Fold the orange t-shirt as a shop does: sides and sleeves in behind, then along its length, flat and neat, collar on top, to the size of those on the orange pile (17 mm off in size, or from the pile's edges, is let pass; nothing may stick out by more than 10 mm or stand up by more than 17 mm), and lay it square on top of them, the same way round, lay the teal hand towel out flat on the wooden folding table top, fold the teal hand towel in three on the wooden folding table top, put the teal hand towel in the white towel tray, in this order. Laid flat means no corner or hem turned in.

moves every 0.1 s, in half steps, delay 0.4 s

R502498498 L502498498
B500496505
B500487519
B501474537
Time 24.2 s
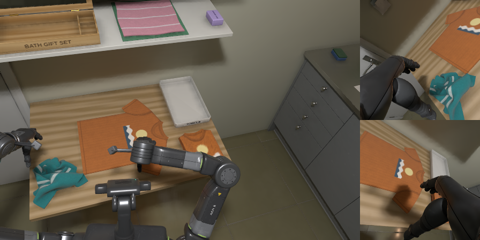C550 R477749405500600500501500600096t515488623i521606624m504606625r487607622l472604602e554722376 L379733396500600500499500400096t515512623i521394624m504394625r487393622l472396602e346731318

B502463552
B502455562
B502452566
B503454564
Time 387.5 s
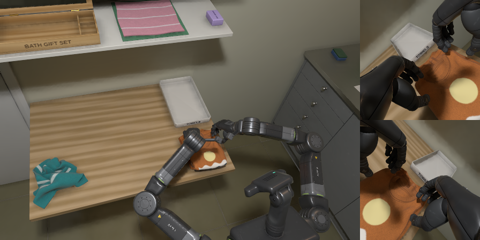C550 R565778456488599497438495578039t515520624i521574626m504574625r487574621l473576609e663752434 L537778445511599505504505400039t515480624i521427625m504426625r488426622l473423610e487767364

L497498507
L500498498500500500500
hold
L502498498
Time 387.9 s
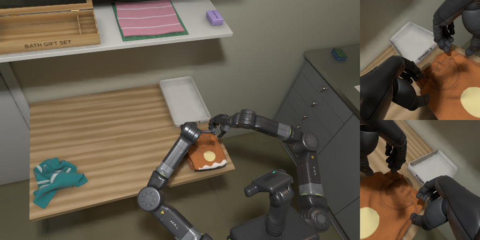C550 R563778463489599494438498578036t515522624i521572625m504573625r487574621l473576609e659753435 L534778453512599502504502400038t515480624i521427625m504427625r488426622l473423610e491766368

R500502500m500501500l500501500 L500500500
R497506503498502498500 L498506502498498500500
R495512505 L495512505498498498500
R493516506498502498500 L493516506498498498500
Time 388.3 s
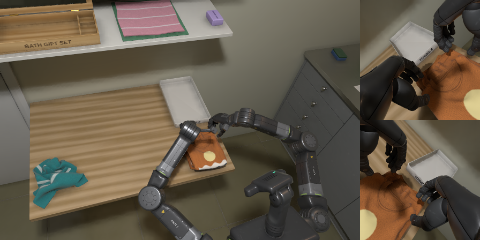C550 R562778464489599494438498578038t515520624i521573625m504573625r487574621l473576609e658753435 L534778454512599502504502400038t515480624i521427625m504427625r488426622l473423610e491766368

R495520507496502499500m500499500l500499500 L493518506496498499500
R495520507496502499500 L495520505496498499500
R497520505496502499500 L497522505
R497522503 L497524503498500498500
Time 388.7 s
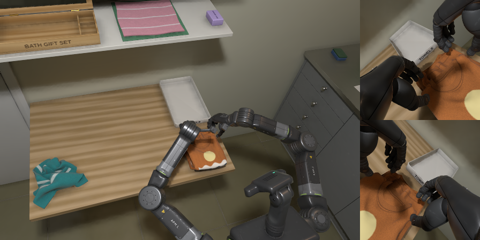C550 R562779465490599493438499579039t515520624i521573625m504574625r487574621l473576609e657754435 L533779454512599501505501400038t515480624i521427625m504427625r488426622l473423610e491767369

R498522502498500498500 L498522500
R500522500 L500520500
R500520500 L502518500
R502518498 L502518500
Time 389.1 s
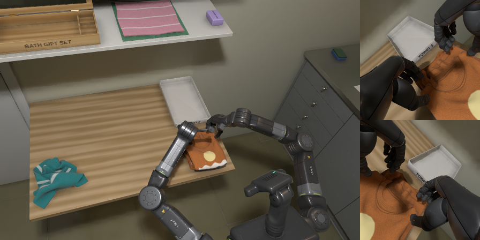C550 R561784467491599490439502580038t515520624i521573625m504573625r487574621l473576609e655755435 L532784456514599499506498400038t515480624i521427625m504427625r488426622l473423610e492769369

R502512500 L502512498
hold
hold
R502498498
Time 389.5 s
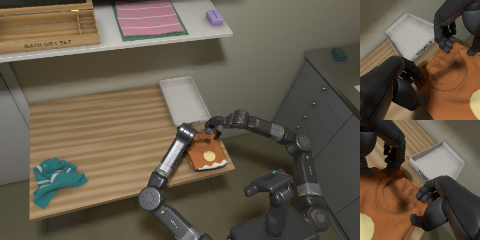C550 R560788467491599489439504579038t515520624i521573625m504573625r487574621l473576609e655758436 L532788456514599498506497400038t515480624i521427625m504427625r488426622l473423610e491771369

hold
hold
L500498500
R502500498 L500502500
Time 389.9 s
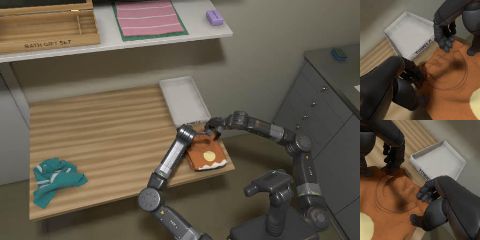C550 R560790467491599489439504579038t515520624i521573625m504573625r487574621l473576609e655759436 L532790456514599498506497400038t515480624i521427625m504427625r488426622l473423610e491772369

R502504498 L502506498
R502508498 L502508498498498500500
R502508498 L502508498
R502508498 L502508500
R502508500 L502508498
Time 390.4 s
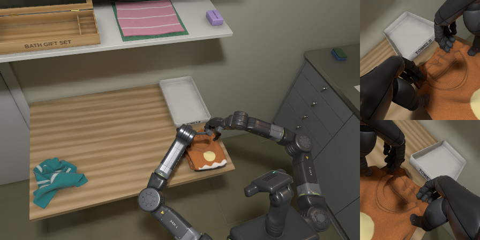C550 R560790467491599489439504579038t515520624i521573625m504573625r487574621l473576609e655759436 L531791456514599498506497400038t515480624i521427625m504427625r488426622l473423610e491772369

R500508500e500500500 L500508498e500500500
R500508498 L500508498
R502508498 L502508500
R502508498500500502500 L502508500
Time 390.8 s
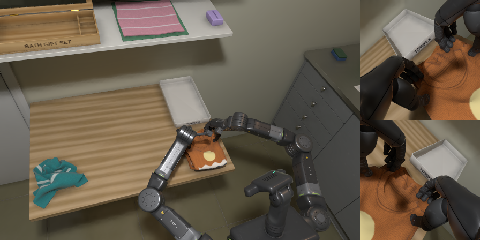C550 R560792467491599489439503579038t515520624i521573625m504573625r487574621l473576609e656760436 L532792456514599497507496400038t515480624i521427625m504427625r488426622l473423610e491773369

R502496498500500500500 L502496498
R500494498500500500500t500501501
R500496498
hold
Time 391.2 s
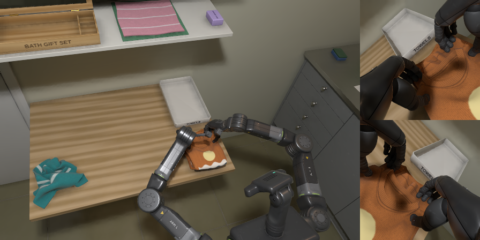C550 R560794467491599489439503579039t515520624i521573625m504573625r487574621l473576609e656760436 L532794456514599497507496400038t515480624i521427625m504427625r488426622l473423610e490773368

hold
Li501499500
Lt501500500
hold
Rt500503499i500498500m500498500r500498500l500499500 L502500500t500498500i500502500m500502500r500502500
